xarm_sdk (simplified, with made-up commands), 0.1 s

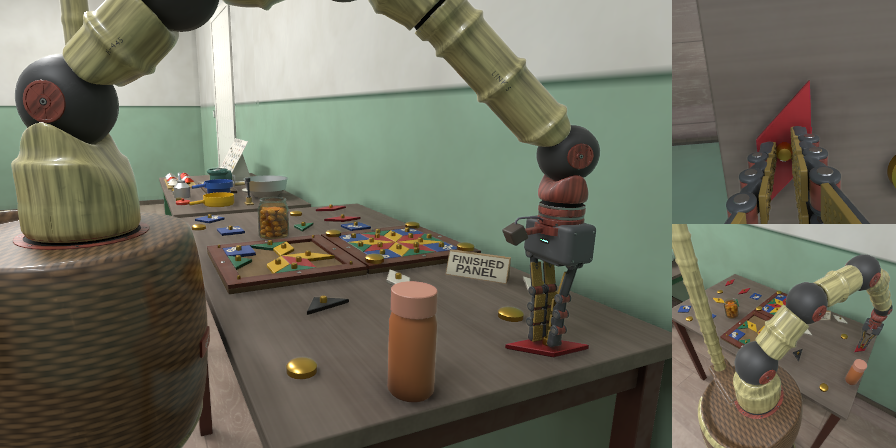R 749 -47 33, 0 0 -100, -29 96 0, 13. Base. Camera 373 -723 371, 6 97 -23, 100 -6 0
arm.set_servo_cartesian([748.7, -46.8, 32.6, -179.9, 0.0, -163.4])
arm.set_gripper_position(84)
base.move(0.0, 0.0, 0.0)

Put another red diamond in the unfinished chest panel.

arm.set_servo_cartesian([749.0, -46.5, 32.4, -180.0, 0.1, -163.4])
arm.set_gripper_position(0)
base.move(0.1, -0.1, 0.0)
